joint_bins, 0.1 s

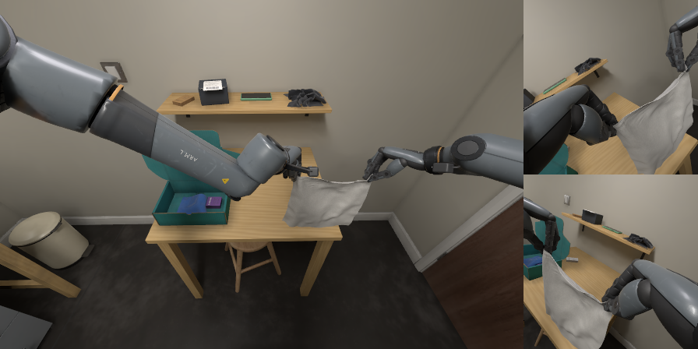R joints 24 106 -29 117 128 -28 -6, 548 -309 1070, 7 41 -91, 92 32 22, 0, tips 15 42 123, 24 49 125, 6 51 125, -13 48 121. L joints 123 43 -124 119 32 -36 130, 548 -96 1071, 15 -26 -96, -94 27 -21, 0, tips 13 -43 123, 24 -49 125, 6 -52 127, -13 -47 121. Torso joints 689. Base. Head 0 42. Camera 134 0 1451, 74 0 -67, 0 -100 0

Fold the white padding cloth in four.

125 134 128 132 135 134 123 0 128 128 128 128 128 128 128 128 128 128 128 128 128 127 129 132 128 123 130 0 128 128 128 128 128 128 128 128 128 128 128 128 128 128 128 128 128 128
